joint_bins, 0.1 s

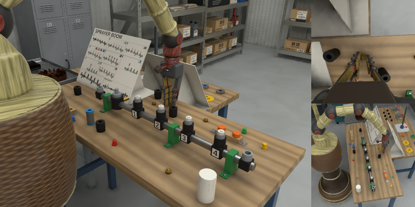R joints -10 44 31 70 0 34 -3, 677 110 23, -1 0 -100, 21 -98 0, 17. Torso joints 316. Base. Camera -4 -799 558, 50 75 -43, 83 -55 0

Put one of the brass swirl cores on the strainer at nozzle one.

128 126 128 129 128 128 128 0 128 128 128 128
